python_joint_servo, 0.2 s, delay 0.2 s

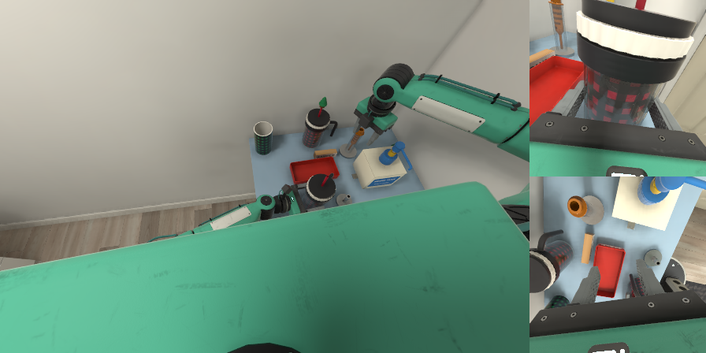R joints 47 71 -60 111 71 -88 106, 491 -433 250, -1 -8 -100, -93 -36 3, 55. L joints 20 6 -75 76 122 -16 76, 368 -264 72, 9 -98 -18, -100 -9 0, 89. Torso joints 829. Base. Camera 117 -15 800, 45 -9 -89, -19 -98 0
right.servo_j([0.826, 1.240, -1.039, 1.944, 1.233, -1.536, 1.856])
right.gripper.move(0.055)
left.servo_j([0.353, 0.100, -1.315, 1.320, 2.134, -0.275, 1.327])
left.gripper.move(0.089)
torso.move(0.829)
base.move(0.000, 0.000, 0.000)

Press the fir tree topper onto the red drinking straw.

right.servo_j([0.800, 1.237, -1.032, 1.692, 1.195, -1.455, 1.743])
left.servo_j([0.354, 0.100, -1.317, 1.321, 2.134, -0.274, 1.329])
left.gripper.move(0.079)
